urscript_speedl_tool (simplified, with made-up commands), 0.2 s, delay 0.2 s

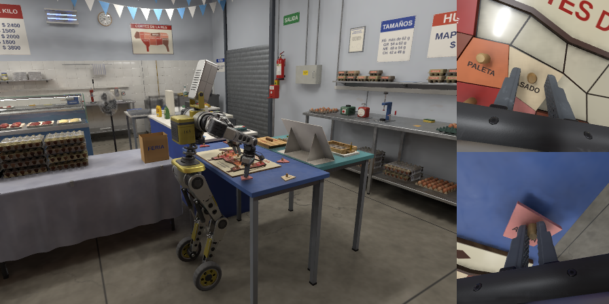R 92 590 1562, -13 99 5, -37 0 -93, 12. L 55 578 1995, 28 93 23, 63 0 -78, 34. Base. Camera 629, -1 27 96, 100 2 0

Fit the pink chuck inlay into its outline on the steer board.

right: speedl(in_tool([-0.054, -0.177, -0.044, -0.08, 0.01, -0.58]), a=5)
right: rq_move(254)
left: speedl(in_tool([0.100, -0.174, 0.023, -0.01, -0.10, 0.00]), a=5)
left: rq_move(175)
set_base([0.000, 0.000, 0.00])
